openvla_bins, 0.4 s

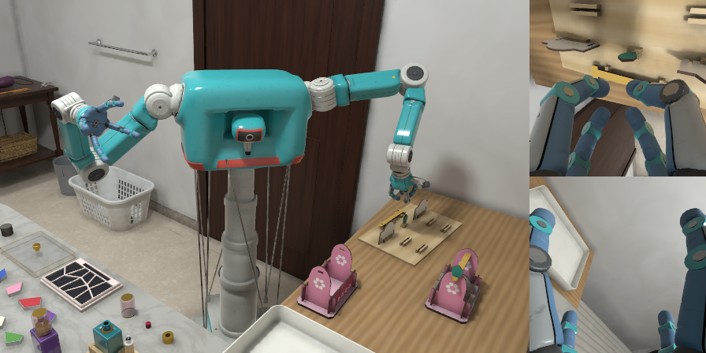R -380 -111 1090, 75 37 -55, -58 -3 -81, 126, tips 0 -73 123, 72 0 123, 0 72 123, -72 0 123. L 501 71 1576, 29 66 69, 9 70 -71, 26, tips 0 20 123, 19 0 124, 0 -20 123, -20 0 123. Base. Camera 853, 4 -91 -42

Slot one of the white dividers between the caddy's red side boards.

128 128 128 128 128 128 255 128 128 128 128 128 128 128 128 128 128 128 128 179 116 179 140 138 119 52 128 128 128 128 128 128 128 128 128 128 128 128 128 128 128
